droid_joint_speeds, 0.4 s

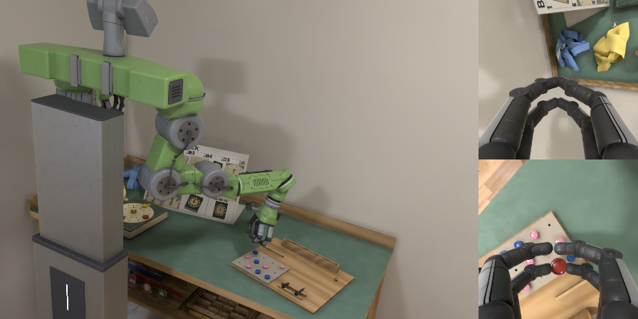R joints 30 -20 89 17 53 -132 -26, 382 -344 889, -24 23 -94, 70 71 0, 1, tips 18 -14 126, 18 3 124, -18 17 130, -18 -17 130. L joints 35 -10 95 48 67 -133 13, 530 425 1190, 52 1 -85, -84 17 -51, 0, tips 19 4 146, 18 -5 145, -18 -5 146, -18 4 146. Torso joints 783. Base. Camera -1028 -926 1816, 84 40 -37, 46 -88 9

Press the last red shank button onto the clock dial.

[-0.59, -0.13, 0.28, -0.12, 0.11, 0.11, 0.56, 0.99, 0.000, 0.000, 0.003, 0.000, 0.000, 0.000, 0.000, 0.000, 0.002, 0.000, 0.000, 0.002, 0.00, 0.00, 0.00, 0.00, 0.00, 0.00, 0.00, 1.00, 0.000, 0.000, 0.000, 0.000, 0.000, 0.000, 0.000, 0.000, 0.000, 0.000, 0.000, 0.000, 0.000, 0.000, 0.000, 0.000]
